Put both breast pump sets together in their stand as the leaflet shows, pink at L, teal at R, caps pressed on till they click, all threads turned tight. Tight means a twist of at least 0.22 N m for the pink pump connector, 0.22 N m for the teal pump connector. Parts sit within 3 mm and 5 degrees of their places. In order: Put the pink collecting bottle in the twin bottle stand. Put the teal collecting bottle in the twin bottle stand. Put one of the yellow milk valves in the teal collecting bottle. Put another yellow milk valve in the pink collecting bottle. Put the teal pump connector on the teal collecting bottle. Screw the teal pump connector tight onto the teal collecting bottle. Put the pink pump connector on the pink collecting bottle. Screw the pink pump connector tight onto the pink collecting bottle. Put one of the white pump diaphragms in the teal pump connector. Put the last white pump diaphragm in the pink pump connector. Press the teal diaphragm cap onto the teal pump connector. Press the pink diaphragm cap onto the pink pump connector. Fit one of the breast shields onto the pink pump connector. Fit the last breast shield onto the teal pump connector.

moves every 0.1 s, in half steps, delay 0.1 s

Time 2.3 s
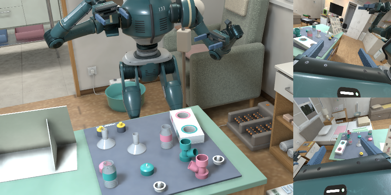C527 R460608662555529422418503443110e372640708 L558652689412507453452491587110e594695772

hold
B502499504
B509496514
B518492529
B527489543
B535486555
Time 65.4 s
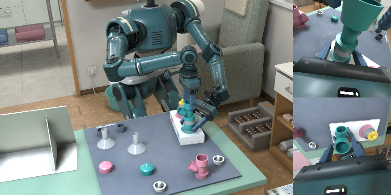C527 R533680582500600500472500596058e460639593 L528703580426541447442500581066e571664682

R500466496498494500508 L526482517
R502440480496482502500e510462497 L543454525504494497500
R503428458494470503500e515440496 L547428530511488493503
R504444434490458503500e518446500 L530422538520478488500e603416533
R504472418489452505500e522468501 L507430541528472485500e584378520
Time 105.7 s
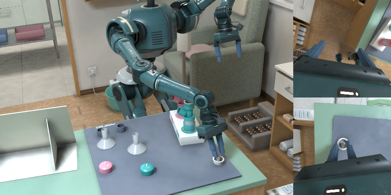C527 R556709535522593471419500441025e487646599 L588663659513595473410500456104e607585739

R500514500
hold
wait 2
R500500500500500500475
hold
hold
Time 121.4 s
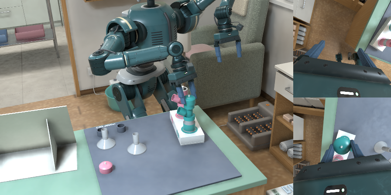C527 R533675582523593471422499437050e446632594 L588663659513595473410500456104e607584739

hold
R500502500
R500504498
R500506500500500500516
hold
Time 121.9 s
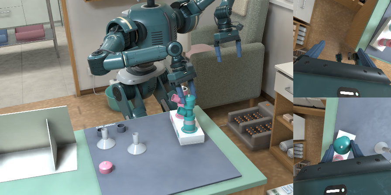C527 R533674582525593471423501436050e445632594 L588663659513595473410500456104e606584739

hold
hold
hold
hold
R504484497
R511470489500498500506
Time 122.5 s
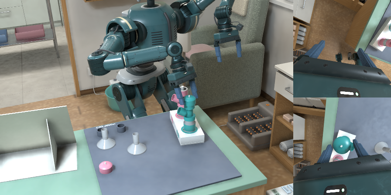C527 R533675582525593471423501436066e445632594 L588663659513595473410500456104e606584739

R536466468
R563470443498498498500
R581474427498498498500
R588476420496496498500
R586480422496496498500
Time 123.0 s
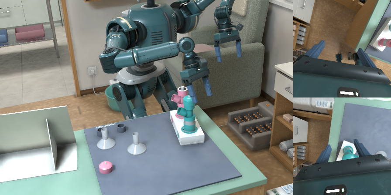C527 R548666569526592471424501435072e457630593 L588663659513595473410500456104e606584739

R579482427496498498500
R561486445496498498500
R541490465
R518496482
hold
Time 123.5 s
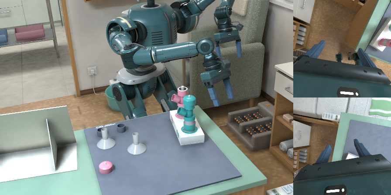C527 R563663555527591469425500433072e478627595 L588663659513595473410500456104e606584739

hold
R500500500
B500500499
B499497493
B498490481
B496483467
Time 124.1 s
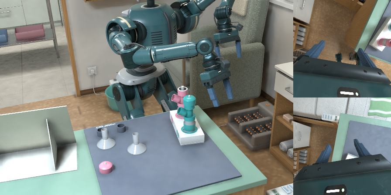C527 R561663553527591468424499434072e477627595 L587663657512595473409500458104e606584738

B495477454
B493472444
B493469438
B492467433
B492466432
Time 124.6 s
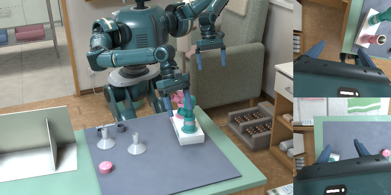C527 R515663537521591464413500450072e445627594 L560663634507595471403500476104e597584713

B492466433
B492469439
B494474448
B495479457
B497486470
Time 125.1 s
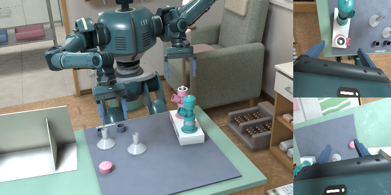C527 R459663529512591460404500471072e402627601 L524663614501595470400500498104e577584682

B498492484
hold
hold
hold
hold
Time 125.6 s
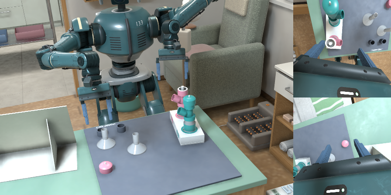C527 R449663530510591460403500475072e392627605 L518663612499595470400500502104e571584675

hold
hold
hold
R500516502
R500536502
R498568504
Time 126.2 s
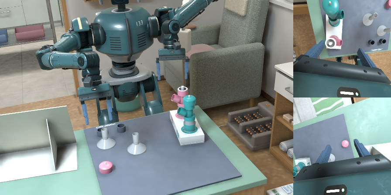C527 R449664530510591459403500475072e391628605 L518663612499595470400500502104e571584675

R497592506502500500500
R497614510
R497620510502500500500
R497616510502502500500
R497604508
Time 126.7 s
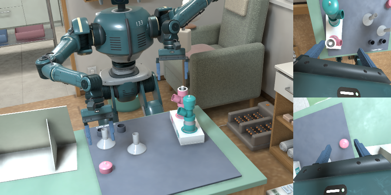C527 R448689532510591461403500475072e389639606 L518663612499595470400500502104e571584675

R500576504
R500548502
R500522502
hold
hold
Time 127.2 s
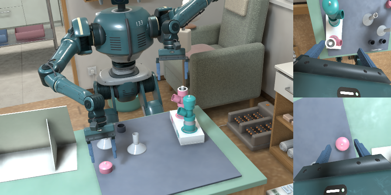C527 R448706533510592461403500475072e389647607 L518663612499595470400500502104e571584675

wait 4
R500500498
hold
R502500498
hold
hold
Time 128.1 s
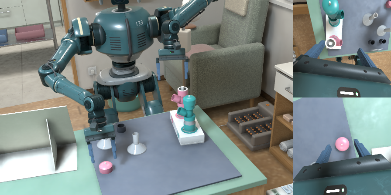C527 R448706533510592461403500475072e390647607 L518663612499595470400500502104e571584675

R500510500500500500492
R502522500
R502536498
R504540498
R504536498
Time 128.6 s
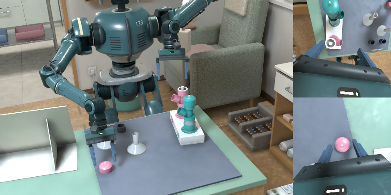C527 R448711532510592461403500475064e391649607 L518663612499595470400500502104e571584675

R500524500
R500510500500500500500
hold
R500500500
hold
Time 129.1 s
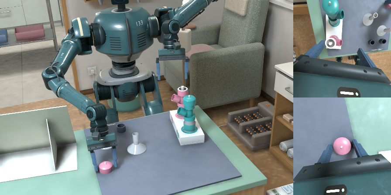C527 R449716532510592462403500475064e392651607 L518663612499595470400500502104e571584675

R500500500500500500474
hold
hold
hold
hold
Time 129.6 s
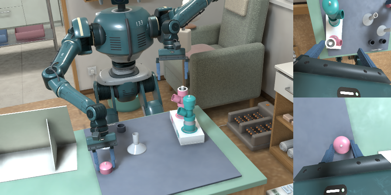C527 R449716532510592461403500475049e392651607 L518663612499595470400500502104e571584675

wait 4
R500502500
hold
hold
R502484500 L516500504500498500500
R505462505500498500500 L535502510500494500500e532520522
R523432523500492500500 L566502522500484500500e554538539
R547420546500486500500 L593504529500474500500e568556557
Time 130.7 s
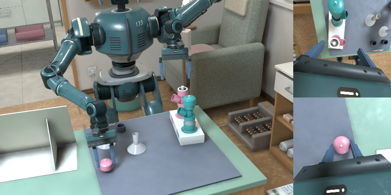C527 R449711533510592462404500474047e392650607 L523663613500595470400500499104e574586677

R568426569500480500500 L613504534500464500500e574570571
R580442584502476502500 L620506537502456500500e568580575
R586448589502472502500 L622506539502452500500e555576577
R590450591500470500500 L622506539502454500500
R591450594500468498500 L617504536500460498500
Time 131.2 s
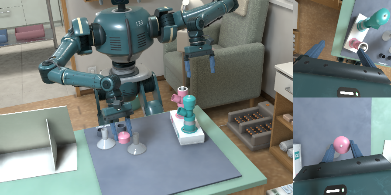C527 R469693553517592464411499454047e391643606 L553664623510596472407499464104e591604696

R591452594500466500500 L607504533500468498500
R590450591502464500500 L579502526502478498500
R590450591502464500500e550472490 L550502516502488500500
R586450591500468500500 L523500507
R587450593500470500500
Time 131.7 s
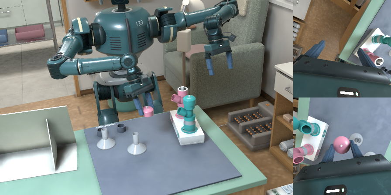C527 R492680578528592472429500429047e401637603 L573665629516596476417499445104e596616711

R588450591500472500500
R588452591502474500500
R582454586500478498500
R575460580500484498500
R554482557500490500500 L500500500
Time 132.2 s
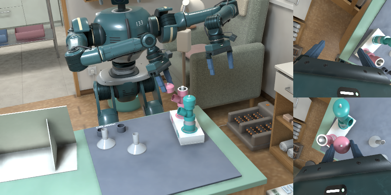C527 R515667603534592479448499415047e421630604 L574665630516596476417500445104e596616711

R530508532
R511514511
hold
hold
hold
hold
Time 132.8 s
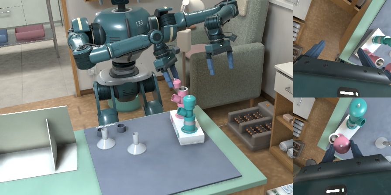C527 R521668609534592480450500413047e429629605 L574665630516596476417500445104e596616712

R512500503503500492500
R523500507504500484500
R527504509504500480500
R527510509506500481500
R521516507506500487500
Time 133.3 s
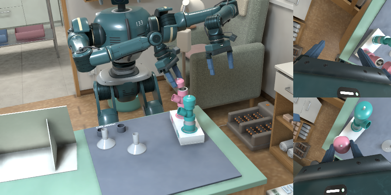C527 R525668611544588483451508413047e429632605 L574665630516596476417500445104e596616712

R512518503503500492500
R506518501
R502516500
R504510500
R508504503
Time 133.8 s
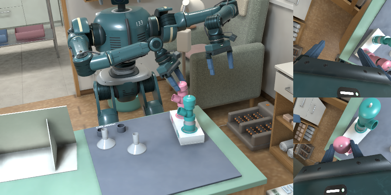C527 R528673611548586485451512414049e428637605 L574665629516596476417500445104e596616712

R508500503
R508502503500502502500
R506504503497500510500
R504504502494500517500
R500504500492500519500
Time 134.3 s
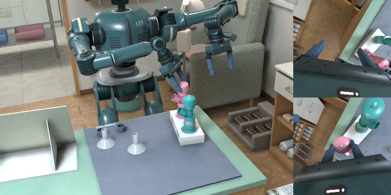C527 R529673612544588483451508414049e431636606 L574665629516596476417500445104e596616712

R496506500494500517500
R496508500497500510500
R498508500
R500514500
R500518500
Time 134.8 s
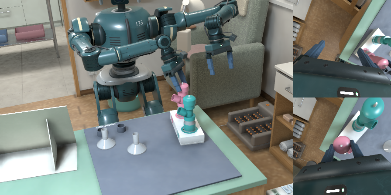C527 R529674612535591480450500413050e436633608 L574665630516596476417500445104e596616711

R500518500
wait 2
R500506498
R500494498
R502492498
R502492500500500496500
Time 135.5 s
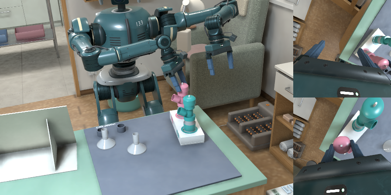C527 R529674611535592480450500413050e436633607 L574665629516596476417500445104e596616712

hold
R502500500
R502504500
R502506500500500498517
hold
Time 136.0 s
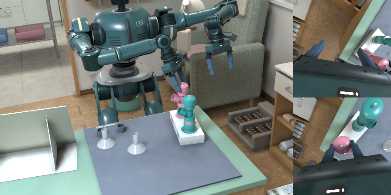C527 R529674612535591480450500413050e436632607 L574665629516596476417500445104e596616712

hold
hold
hold
hold
R498482500
R495458495500502500484
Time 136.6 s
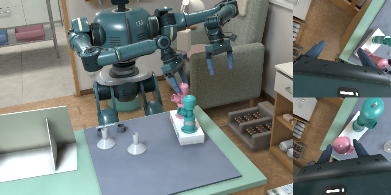C527 R529675612536591480450501413067e436633607 L574665629516596476417500445104e596616712

R476430479500506500500
R455418458500510500500
R427440435502514500500
R407470416502518502500
R398492407502520502500
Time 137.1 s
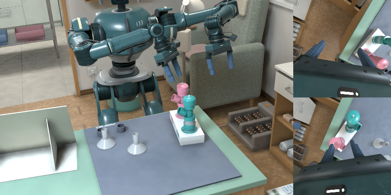C527 R522660605535591478445501416051e428625605 L574665630516596476417500445104e596616712

R395498405502524502500
R394502407502524502500
R398506407502524502500
R402522410502526502500
R409544419500526502500
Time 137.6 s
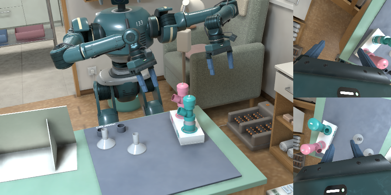C527 R493658578528592473428501431051e405627603 L574665630516596476417500445104e596616712

R435580442500522502500
R462612465502520504500
R486628484502518502500
R497624496500514502500
R500594500
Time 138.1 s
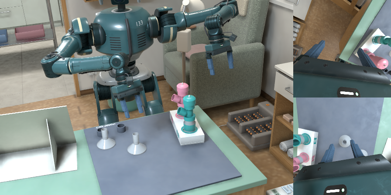C527 R478678564521593469416500445051e395638604 L574665630516596476417500445104e596616712

R500562502
R500528500
hold
hold
hold
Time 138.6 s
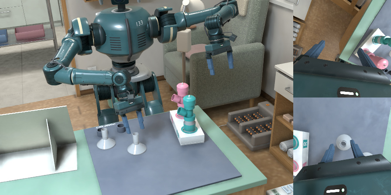C527 R478696564519593468414500449051e395644605 L574665629516596476417500445104e596616712

R500498500500502500500
hold
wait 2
R500512500500500500489
R500524498
R500538496
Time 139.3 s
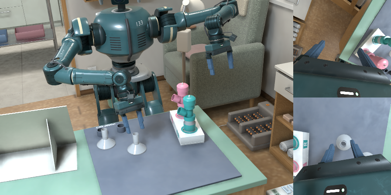C527 R478696564519593468414500450051e396645605 L574665629516596476417500445104e596616712

R500544496
R500538498
R498524498
hold
R500504500
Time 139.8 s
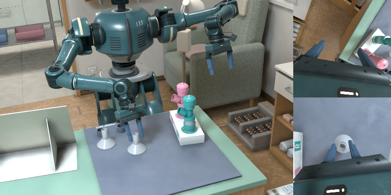C527 R478705564519593468414500449040e396649606 L574665629516596476417500445104e596616712

hold
hold
R500500500500498500473
hold
hold
hold
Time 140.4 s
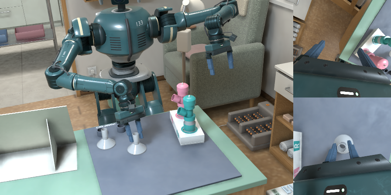C527 R478706564519593468414500449033e396649606 L574665629516596476417500445104e596616712

hold
hold
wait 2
R502484502500500498500 L489494495498506500500
R507466507501498492500 L473484487494514499500
R526448521507494477500 L453472476488530501500
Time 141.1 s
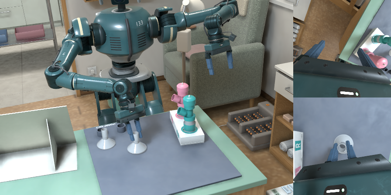C527 R478704564520593468414501449025e396649606 L572664629515595474415499447104e596616711

R546438536515488458500e467494506 L435464468484548502500
R559428547524480436500e456514515 L422458462477568503500
R566420552530476421500e453534523 L416454460471582505500
R562422552530474415500e462558530 L416454462469588504500
R557420547530474415500 L418454464469588504500
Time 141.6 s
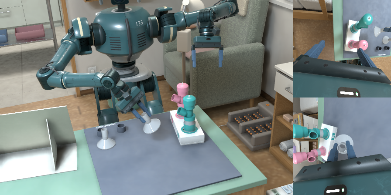C527 R490688574561579488431544443025e387651609 L556655621496590456401492493104e596614710

R551420544531474413500 L416452466469588504500
R549416544531474411500 L412452465469586506500
R547414546531476411500 L413454467473574505500
R545412546530476415500 L421460470479556504500
R539414545527480425500 L441480475488532503500
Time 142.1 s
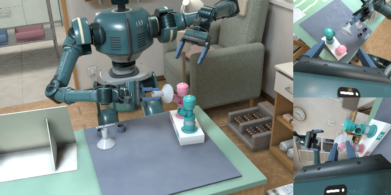C527 R503666586597513521498589454025e390673618 L533643611456576453425497566104e595612702

R535424541522484438500 L464500480494512501500
R527444529515490459500 L483506490
R520464521509494477500 L494502497500500502500
R509482509503496490500
R503494504500498496500
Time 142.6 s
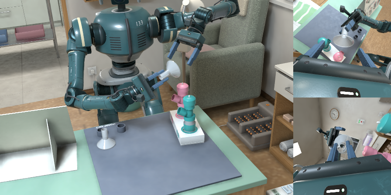C527 R512648596587463532546585473025e408686626 L524641607448573456436500576104e593610694

hold
hold
hold
L491512493500500500490
L479524487
L472532484500502498500e489490473
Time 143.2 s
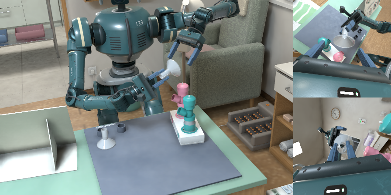C527 R512648596587462532546584473025e409686626 L523642607448573456435500576100e593610694

L470532482
L476526485
L483522488
L491512493
hold
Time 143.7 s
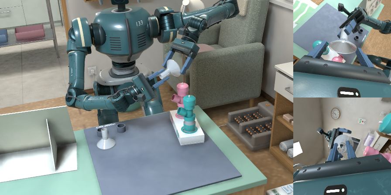C527 R512648596587462532546585473025e409686626 L517649603448573457436500577094e591609687

L500500500
L500500500500500500472
hold
hold
hold
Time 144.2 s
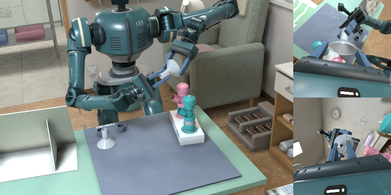C527 R512648596587462532546585473025e409686626 L516650602448573457436500577080e590609687

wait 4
R500500500 L502500498
hold
hold
hold
R498500502500500500519
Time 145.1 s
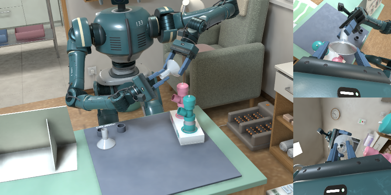C527 R512648596587462532546585473025e409686626 L516650602448573457436500577079e591609687

hold
hold
hold
hold
hold
hold
